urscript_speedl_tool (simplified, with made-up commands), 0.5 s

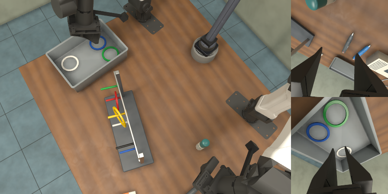R -176 741 498, -21 96 -20, 28 -14 -95, 24. L 199 717 18, -39 92 0, 64 27 -72, 75. Camera 845, 1 94 34, 100 -1 0

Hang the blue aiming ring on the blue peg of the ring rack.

right: speedl(in_tool([0.025, -0.048, 0.071, 0.31, -0.13, 0.12]), a=5)
right: rq_move(174)
left: speedl(in_tool([0.000, 0.000, 0.000, 0.00, 0.00, 0.00]), a=5)
left: rq_move(0)
